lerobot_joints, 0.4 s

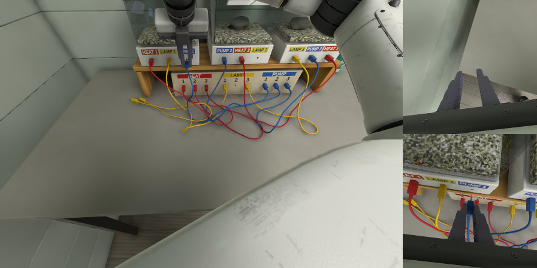R joints 111 32 -98 82 81 -88 73, 622 -223 180, 42 -19 -89, -41 -91 0, 13. L joints 149 79 -118 118 99 -95 37, 416 379 216, 38 0 -93, 0 -100 0, 30. Torso joints 389. Base. Head -27 51. Camera 138 -35 416, 56 -29 -78, -45 -89 0
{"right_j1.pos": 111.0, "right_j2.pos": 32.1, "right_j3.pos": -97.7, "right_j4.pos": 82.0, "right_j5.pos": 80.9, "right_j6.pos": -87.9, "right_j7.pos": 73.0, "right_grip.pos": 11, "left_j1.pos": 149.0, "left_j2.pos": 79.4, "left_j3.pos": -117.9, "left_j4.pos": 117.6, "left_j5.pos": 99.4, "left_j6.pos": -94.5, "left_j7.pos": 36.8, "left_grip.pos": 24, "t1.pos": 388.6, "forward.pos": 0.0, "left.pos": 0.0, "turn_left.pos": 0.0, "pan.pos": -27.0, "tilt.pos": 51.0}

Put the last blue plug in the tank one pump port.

{"right_j1.pos": 110.4, "right_j2.pos": 31.3, "right_j3.pos": -97.6, "right_j4.pos": 78.6, "right_j5.pos": 80.7, "right_j6.pos": -87.2, "right_j7.pos": 70.5, "right_grip.pos": 0, "left_j1.pos": 149.0, "left_j2.pos": 79.5, "left_j3.pos": -117.9, "left_j4.pos": 117.6, "left_j5.pos": 99.4, "left_j6.pos": -94.5, "left_j7.pos": 36.8, "left_grip.pos": 24, "t1.pos": 388.6, "forward.pos": -0.2, "left.pos": 0.1, "turn_left.pos": 0.0, "pan.pos": -27.0, "tilt.pos": 51.0}
